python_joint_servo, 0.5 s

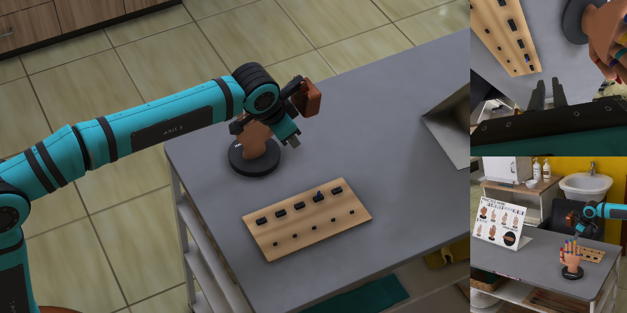R joints -21 3 91 0 61 1, 734 257 174, 39 14 -91, -34 94 0, 15. Camera 501 -905 1480, 6 65 -75, 99 -13 -4
arm.servo_j([-0.367, 0.049, 1.590, -0.008, 1.069, 0.020])
arm.gripper.move(0.015)

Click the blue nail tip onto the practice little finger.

arm.servo_j([-0.268, 0.114, 1.697, 0.025, 0.889, -0.057])
